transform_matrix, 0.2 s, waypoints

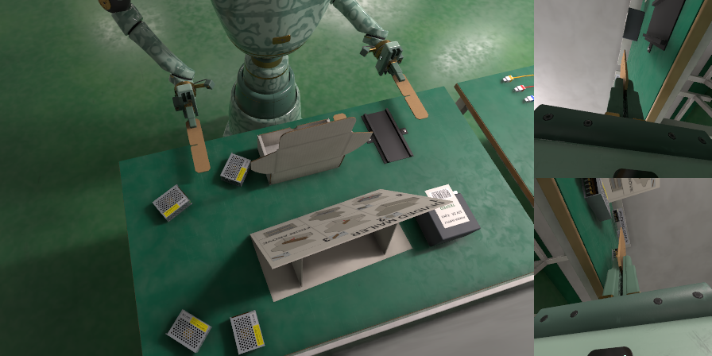R 315 -331 853, 100 0 1, -1 1 100, 3. L 317 377 862, 100 0 1, 1 0 -100, 3. Base. Camera 946 -296 1737, -41 14 -90, 27 96 3
right matrix: 0.003 -0.007 1.000 0.315 1.000 0.008 -0.003 -0.331 -0.008 1.000 0.007 0.853; gripper: 0.003
left matrix: -0.001 0.010 1.000 0.317 -1.000 -0.002 -0.001 0.377 0.002 -1.000 0.010 0.862; gripper: 0.003
base: 0.000 0.000 0.000

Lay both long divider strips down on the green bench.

right matrix: 0.003 -0.004 1.000 0.314 1.000 0.007 -0.003 -0.330 -0.007 1.000 0.004 0.826
left matrix: -0.001 0.008 1.000 0.316 -1.000 -0.003 0.000 0.378 0.003 -1.000 0.008 0.839
